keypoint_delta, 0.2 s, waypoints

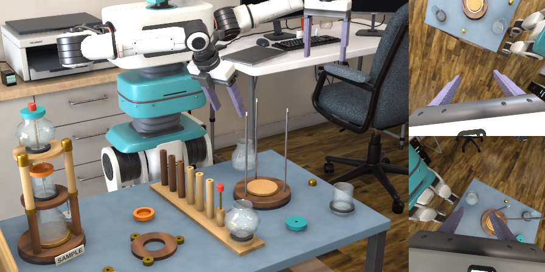R 57 549 1510, 32 88 36, 76 -2 -65, 78. L 354 450 1697, 0 100 0, -86 0 51, 100. Base. Camera 779, -1 39 92, 100 2 0

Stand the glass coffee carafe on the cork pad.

R502516522508479526514481533 L500500500501501500501500500 B500500500
